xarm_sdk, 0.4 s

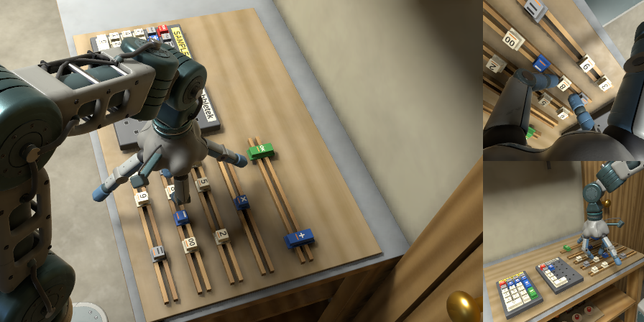R 421 179 57, 0 0 -100, -24 97 0, 30, tips 0 -25 157, 124 0 138, 0 25 158, -124 0 138. Camera 406 -337 865, 14 56 -82, 99 -10 10
arm.set_servo_cartesian([421.5, 179.4, 57.4, 179.9, 0.0, -166.2])
arm.set_gripper_position(160)
arm.move_thumb(0.0, -24.6, 157.3)
arm.move_index(123.7, 0.0, 138.1)
arm.move_middle(0.0, 24.7, 157.6)
arm.move_ring(-123.8, 0.0, 138.4)

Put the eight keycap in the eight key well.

arm.set_servo_cartesian([422.3, 179.7, 44.6, 179.9, 0.0, -166.2])
arm.set_gripper_position(101)
arm.move_thumb(0.0, -18.5, 157.3)
arm.move_index(123.0, 0.0, 138.8)
arm.move_middle(0.0, 19.7, 157.6)
arm.move_ring(-123.9, 0.0, 138.6)
